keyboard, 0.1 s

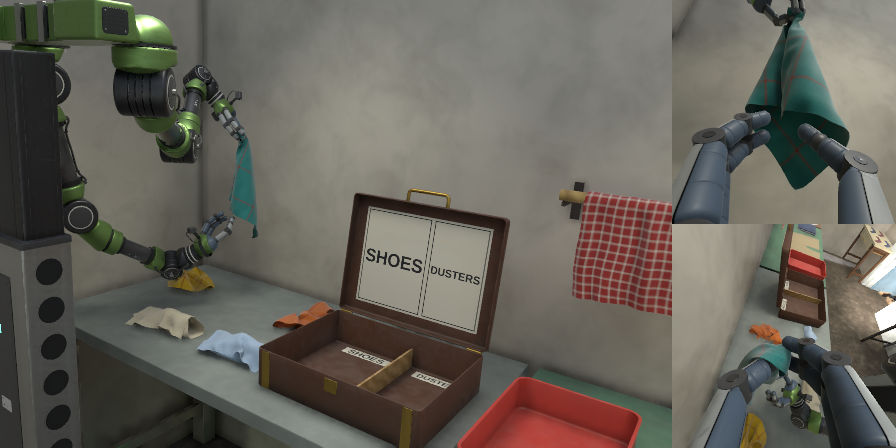R -310 171 1952, 56 66 -51, -40 -33 -86, 0, tips 0 -3 146, 12 6 148, -12 5 147. L -348 455 1921, 51 -65 57, 75 0 -67, 30, tips 0 24 145, 12 -23 147, -12 -23 147. Base. Camera 1532, 1 23 97, 100 -5 0

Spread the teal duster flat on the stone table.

L> d3 r4 w4
